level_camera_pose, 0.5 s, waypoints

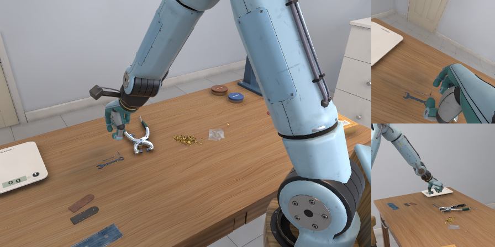R -216 485 770, -19 98 -11, -50 0 86, 15, tips 17 25 107, 17 68 108, 7 44 74, -10 40 66, -22 39 60. Camera 581, 0 50 87, 100 0 0
R446621443481598489450500586015t500500500i500500500m500500500r500500500l500500500

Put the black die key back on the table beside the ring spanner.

R448614440481598489450500586029t499491500i499510499
